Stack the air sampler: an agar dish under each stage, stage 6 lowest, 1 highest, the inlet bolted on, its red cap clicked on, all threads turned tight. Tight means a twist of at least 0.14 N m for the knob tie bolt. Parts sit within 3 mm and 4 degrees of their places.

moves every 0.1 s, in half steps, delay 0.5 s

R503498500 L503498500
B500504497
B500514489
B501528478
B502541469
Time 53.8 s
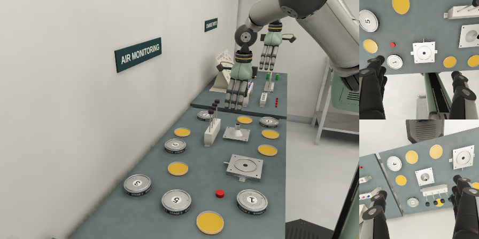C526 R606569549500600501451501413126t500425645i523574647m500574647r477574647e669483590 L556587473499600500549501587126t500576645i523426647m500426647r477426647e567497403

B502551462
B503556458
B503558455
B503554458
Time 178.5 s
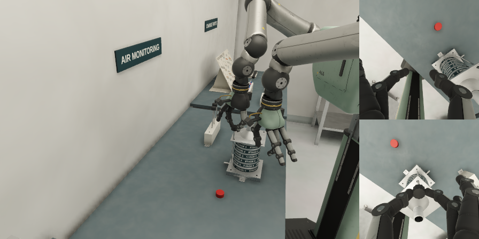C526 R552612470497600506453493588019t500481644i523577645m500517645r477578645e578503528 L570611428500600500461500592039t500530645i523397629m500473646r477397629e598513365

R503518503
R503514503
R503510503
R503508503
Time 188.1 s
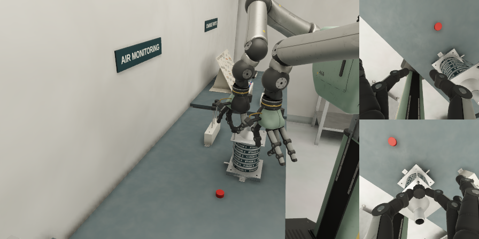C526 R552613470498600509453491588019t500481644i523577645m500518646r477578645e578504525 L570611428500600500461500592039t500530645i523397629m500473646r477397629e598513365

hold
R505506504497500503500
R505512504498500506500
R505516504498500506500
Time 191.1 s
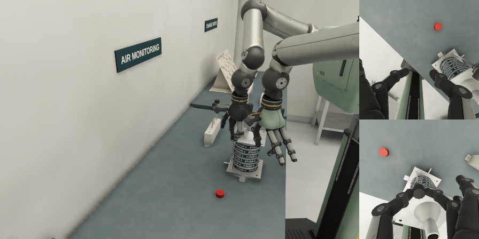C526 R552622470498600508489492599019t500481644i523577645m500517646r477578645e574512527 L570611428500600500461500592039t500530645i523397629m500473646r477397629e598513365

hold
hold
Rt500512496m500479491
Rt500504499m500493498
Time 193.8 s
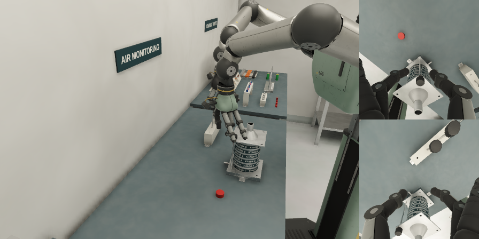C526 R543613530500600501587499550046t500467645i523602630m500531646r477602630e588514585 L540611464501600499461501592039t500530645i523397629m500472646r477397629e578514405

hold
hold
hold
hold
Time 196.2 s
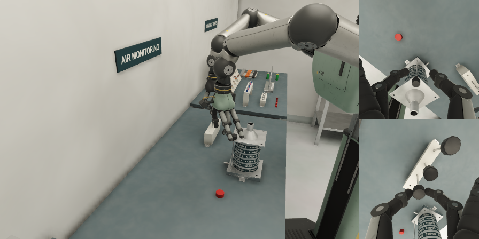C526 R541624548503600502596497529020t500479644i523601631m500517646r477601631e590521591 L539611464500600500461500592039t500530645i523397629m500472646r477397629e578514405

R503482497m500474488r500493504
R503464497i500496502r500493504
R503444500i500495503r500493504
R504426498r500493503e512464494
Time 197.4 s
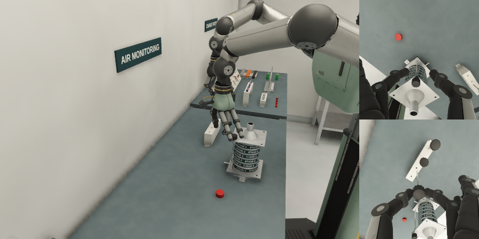C526 R544599543502600501597497526019t500480644i523581643m500517646r477579644e596508590 L539611464500600500461500592039t500530645i523397629m500472646r477397629e578514404

R559462421498512499500
R557468420500510497500e498468455
R556468414501510498500e503456443
R553470412500512500500e497466443
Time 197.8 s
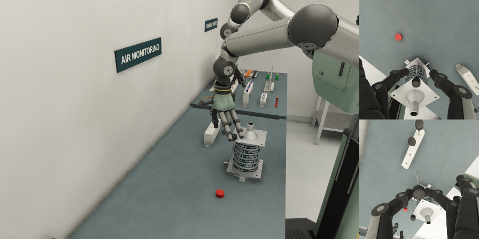C526 R554588530502600502598498518019t500480644i523578645m500517646r477578645e598499585 L539611464500600500461500592039t500530645i523397629m500472646r477397629e578515405

R555474410498512499500e488478444
R552482413498512499500e484486443
R548494425498510499500e482492446
R544506436498508499500e481500454
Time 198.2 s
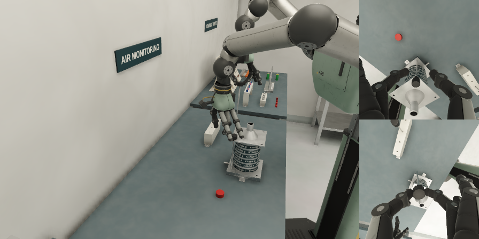C526 R567580511503600502600497508019t500480644i523578645m500517646r477578645e599489574 L539611464500600500461501592039t500530645i523397629m500472646r477397629e578515405

R535510454500506500500
R525508469500504500500
R513504484
R507500495
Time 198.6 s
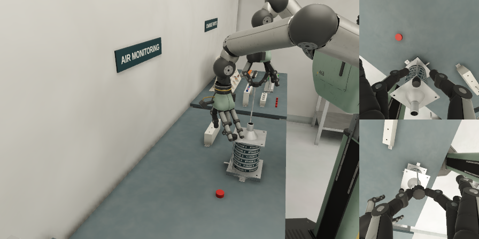C526 R578576492503600501600497500019t500480644i523578645m500517646r477578645e597485562 L539611464500600500461500592039t500530645i523397629m500472646r477397629e578514405

hold
hold
hold
hold
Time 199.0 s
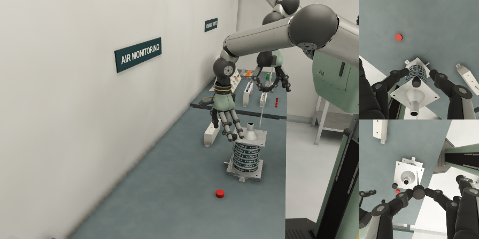C526 R583578485503600502600497497019t500480644i523578645m500517646r477578645e595485556 L539611464500600500461500592039t500530645i523397629m500472646r477397629e578515405

R502500501
hold
R503500503
hold
hold
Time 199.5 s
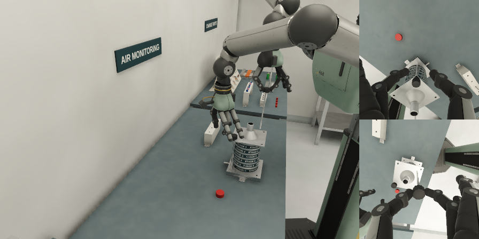C526 R583578485503600501600497497019t500480644i523578645m500517646r477578645e595485556 L539611464500600500461500592039t500530645i523397629m500472646r477397629e578515405

hold
R513498500498502499500
R523500500500502497500
R520504501
R516508500
R508510499
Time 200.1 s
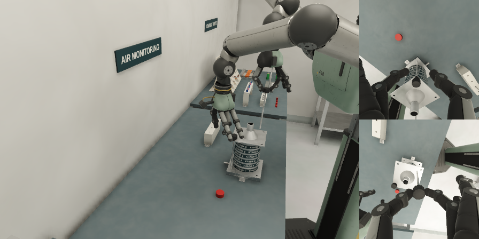C526 R583578485503600501600497497019t500480644i523578645m500517646r477578645e594485557 L539611464500600500461500592039t500530645i523397629m500472646r477397629e578515405

R504510498
R503508500
R503508500
R503508500
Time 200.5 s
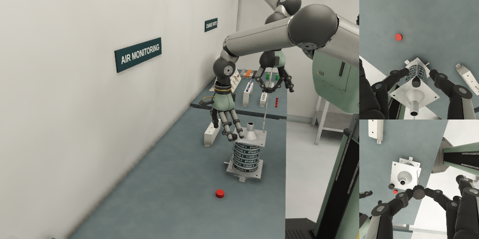C526 R586579485504600501600496496019t500480644i523578645m500517646r477578645e594486557 L539611464500600500461500592039t500530645i523397629m500472646r477397629e578515405

R503506500
R503504500
hold
hold
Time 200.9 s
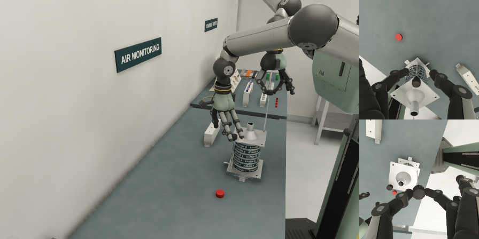C526 R587581485504600501600496496019t500480644i523578645m500517646r477578645e593487557 L539611464500600500461500592039t500530645i523397629m500472646r477397629e578515405

hold
R502510501
R502526501
R503550503498500499500
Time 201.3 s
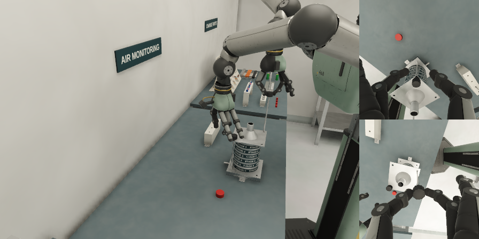C526 R587583485504600501600496496019t500480644i523578645m500517646r477578645e592487557 L539611464500600500461500592039t500530645i523397629m500472646r477397629e578515405

R504568501497500500500e469532490
R503582500e464538481
R503584500e462544477
R503572500e467542481
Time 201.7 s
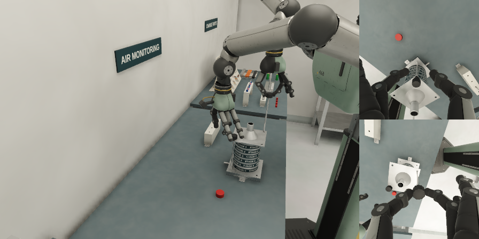C526 R587585485504600501600496496019t500480644i523578645m500517646r477578645e592488556 L539611464500600500461500592039t500530645i523397629m500472646r477397629e578515405

R504556498e474534484
R503534500
R503520500
R503508500
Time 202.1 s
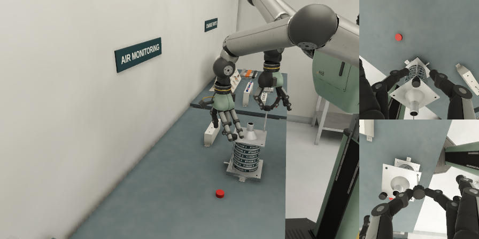C526 R587602485505600500600496496019t500480644i523578645m500517646r477578645e583497553 L539611464500600500461500592039t500530645i523397629m500473646r477397629e578514405

hold
hold
hold
R502506501
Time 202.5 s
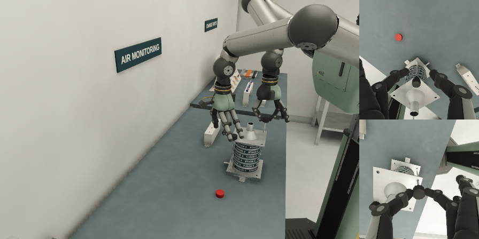C526 R587612485504600500600496496019t500480644i523578645m500517646r477578645e579502550 L539611464500600500461500592039t500530645i523397629m500472646r477397629e578514405

R502516501503500500500
R503520500
R503520500500500500500
R503518500
R503516503
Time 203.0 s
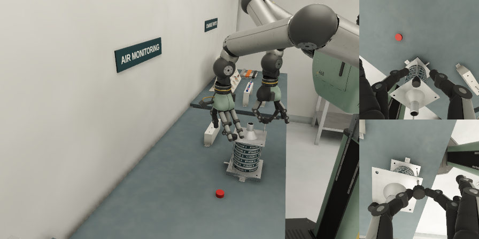C526 R587613485504600500600496496019t500480644i523578645m500517646r477578645e579503550 L539611464500600500461500592039t500530645i523397629m500472646r477397629e578514405

R502512501
R503508500
R503508500
R503506500
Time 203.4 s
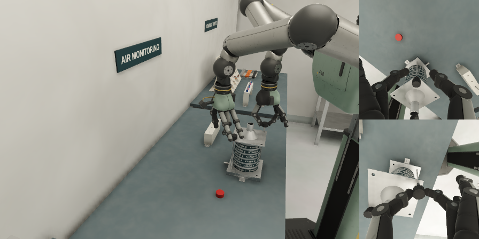C526 R587617485505600501600495496019t500480644i523578645m500517646r477578645e577505548 L539611464500600500461500592039t500530645i523397629m500472646r477397629e578515405

R503504500
hold
hold
hold
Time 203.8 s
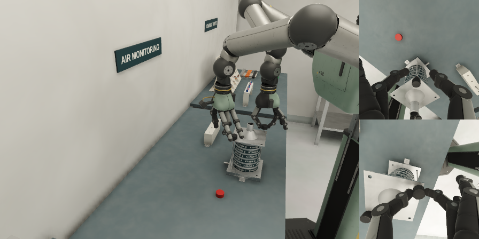C526 R587619485505600501600495496019t500480644i523578645m500517646r477578645e576507547 L539611464500600500461500592039t500530645i523397629m500472646r477397629e578515405

R503502500 L518502507
R502506501 L534504512
R502506501500504500500 L547506518
R503504500499508502500 L555508521e500498503
R504504501499520502500 L550508520
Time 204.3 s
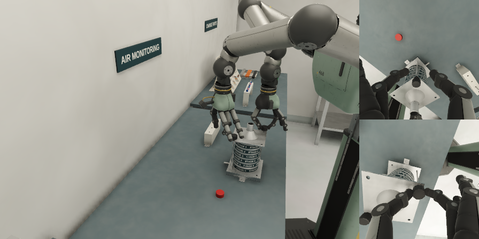C526 R587621485505600501600495496019t500480644i523578645m500517646r477578645e576508547 L539611464500600500461500592039t500530645i523397629m500472646r477397629e578514405

R503502500500532500500e497504503 L540504514
R503500500500536500500 L522502508
R503500500500536500500
R503500500500536500500
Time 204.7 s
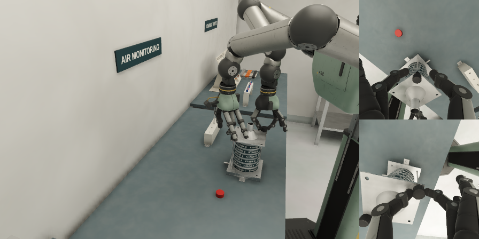C526 R587622486505600501600496494019t500480644i523578645m500517646r477578645e575509547 L546612467500600500461500592039t500530645i523397629m500472646r477397629e578514404

R503500500500536500500
R503500500500536500500
R503500500500538500500m500475489
R503500500500536500500
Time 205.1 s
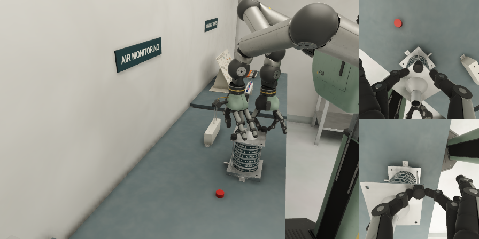C526 R587622486504600499596496472019t500480644i523578645m500517646r477578645e575510548 L553614469500600500461500592039t500530645i523397629m500473646r477397629e578514404

R503500500501534498500e500502500
R503500500501520498500
R503500500500506500500
hold
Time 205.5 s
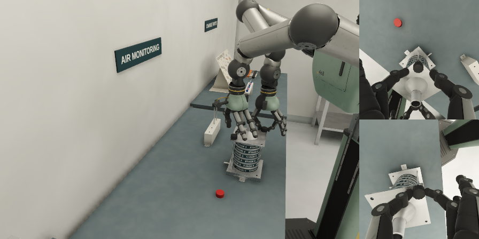C526 R587622486503600498584496447019t500480644i523578645m500517646r477578645e574512549 L553614469500600500461500592039t500530645i523397629m500472646r477397629e578514404

hold
hold
hold
L502498501
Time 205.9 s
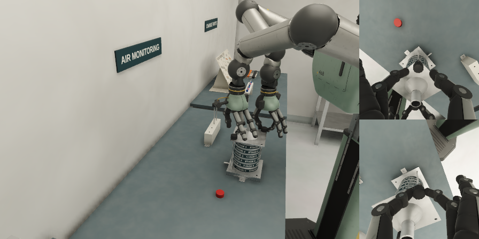C526 R587622485504600498573496431019t500480644i523578645m500517646r477578645e574512549 L553614469500600500461500592039t500530645i523397629m500472646r477397629e578514404

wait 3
R503500500500500503500t500509497m500487496 L508514499501496496500t500497500m500503500
R503500500501498506500t500501500m500499500 L513530500502492491500t500495500m500504500
R503502500499494507500t500499500m500501500 L510534498502490491500t500498500m500501500
R503502500500492510500 L504528498502490494500t500492498i500502502m500512497r500502502
R503500500500490513500t500499500 L503520500502492494500t500499500i500501500m500501500r500501500
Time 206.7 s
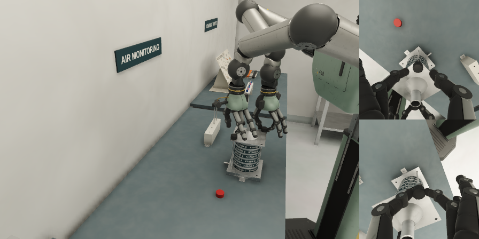C526 R587622486503600498572496431019t500480644i523578645m500517646r477578645e574512550 L553614469500600500461500592039t500530645i523397629m500473646r477397629e578514404

R503498500501484514500t500499500m500501500 L503512500501494496500t500495499i500501501m500507498r500501501
R503500500501458511500t500497500m500502500 L503506500t500501501i500499499m500496502r500499499
R503500500505432507500 L503504500501498498500m500497501
R502498501507410503500e505488497 L503502500500492500500
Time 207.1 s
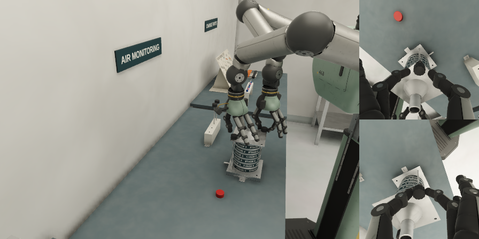C526 R587623486498600498575500434023t500478645i523578645m500519646r477578645e574511548 L554620469506600502455501589032t500526645i523397629m500476646r477397629e576520404

R502498501507398503500t500500499i500505498r500505498 L503500500498478499500
R503498500507394503500t500500499i500514492m500501500r500513493 L503498500494444498500
R503498500509392505500t500500501i500514492m500502500r500514492e505486494 L503498500493412497500
R503500500509390505500t500499501i500513491r500514492 L503498500493410497500
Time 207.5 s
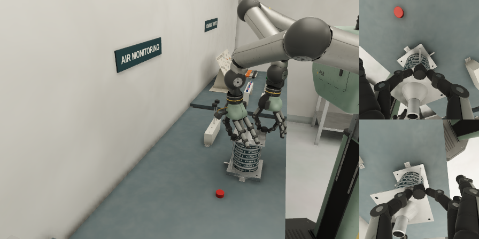C526 R587623485491600497591507459026t500476645i523578645m500521646r477578645e575510545 L554622469508600502453502588028t500524644i523398629m500478646r477398629e575522404

R503500500507396503500i500513491r500512491e505488494 L503498500494432498500e502504501
R503498500506412502500i500511492r500510492 L502498501496462499500
R502498501506432502500 L502498501
R502500501503462503500i500503497r500507494
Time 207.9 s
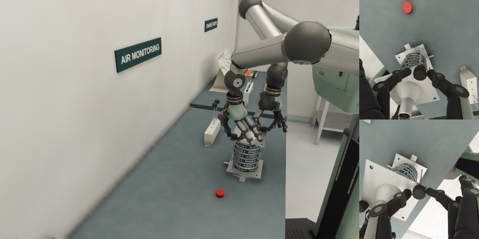C526 R587623486491600497593509536028t500476644i523588640m500522646r477587640e576506544 L554622469508600503422505563030t500525645i523397629m500477646r477397629e575525402

hold
R503498500 L503498500500500500500
Rr500502498
Rt500502500m500499500 Lt500498500m500501500
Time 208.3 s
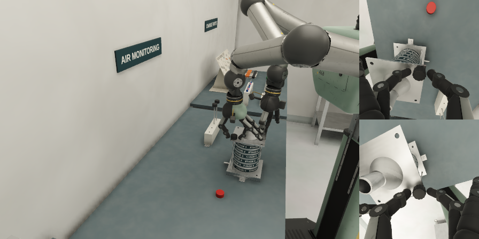C526 R587623486492600498552507585030t500475645i523601631m500523646r477597634e577504543 L554622469508600502406507534030t500525645i523397629m500477646r477397629e575525403

R503498500500502500500t500505500m500496500 L503498500500502500500t500495500m500505500
R503496500500504500500t500505500 L503498500502506501500
R503498500500508500500t500505500m500496500 L502500501502508501500t500495500m500505500
R503498500498512499500t500500499m500496500 L503500500500512500500t500501500m500505500
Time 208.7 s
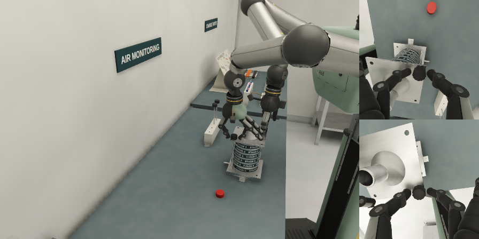C526 R587623486491600497547507588030t500475645i523602629m500523646r477603629e577504543 L554622469508600502406507534030t500525645i523397629m500477646r477397629e575525403

R503498500498524499500t500504499m500496499 L503498500502524501500t500499500m500501500
R503498503497542497500t500510497i500496504m500486495r500496504 L502498501503540503500t500493497i500503502m500510496r500503502
R502500501494572498500t500516494i500494505m500478490r500494505e498508506 L502498501506564502500t500486495i500506505m500518492r500506505
R502500501493598497500t500517493i500494505m500476489r500494505 L502498501507584503500t500489497i500506505m500514495r500506505
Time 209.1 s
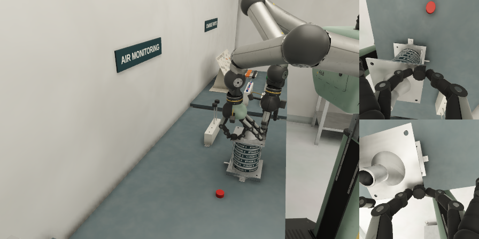C526 R587622485491600498549507587024t500479645i523602629m500520646r477602629e577504542 L554622469508600503408507538023t500522645i523397629m500481647r477397629e575525402

R502498501493608497500t500517493i500494505r500494505 L503496503509592505500t500491497i500506505m500511496r500506505e506474512
R502498501491610498500i500494505r500494505 L504496501507594503500t500490496i500506505m500513495r500506505
R503498503491612498500i500493505r500493505e495512506 L504496501507594503500t500488496i500507505m500516494r500507505
R503498503490612497500i500493505m500476490 L504496501509594505500t500486495i500507504m500518493r500507504
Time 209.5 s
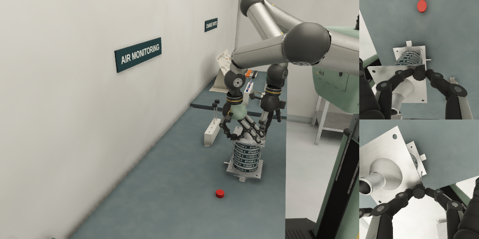C526 R587622485492600497575508565020t500480645i523600631m500518646r477600632e577505543 L554622469508600502424505564020t500521645i523400631m500483646r477400631e575523403

R503498503491614495500 L504496501509596505500t500484494i500507504m500520492r500507504
R504498501493612497500i500496503r500496503e493510505 L504496501507596503500t500482493i500507504m500522491r500507504
R504498501493610497500r500495503 L504494501507594503500i500507504r500507504
R504498501491612498500i500499501r500496502 L504494501510594503500i500507504r500507504
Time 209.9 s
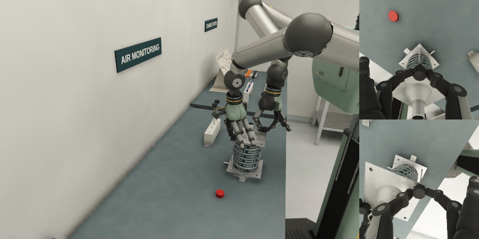C526 R587622485491600497600509500019t500481644i523594636m500518646r477594636e576507544 L554622469508600502473500596020t500521645i523406636m500483646r477406636e576519405

R504498501490612497500i500501499m500475489r500499500e496514512 L506494499510594503500i500507503r500507503
R504498501490612497500r500499501 L506494499507592503500
R506498499491606495500t500515494r500496502 L504494498506578502500
R504498498493590497500m500474488r500496502e495510509 L504494498506556502500
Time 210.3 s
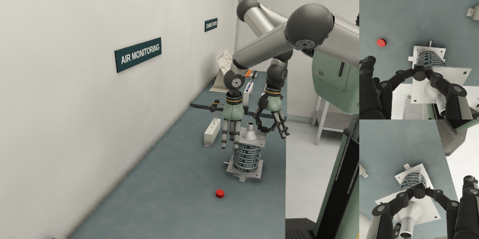C526 R587622485491600498559503419019t500481644i523588641m500518646r477588641e574511545 L554623469508600502551494586019t500521645i523415642m500484646r477415642e578513408

R504498498496556499500t500514495r500501499 L504494498504532501500
Rr500499500
hold
L503496497
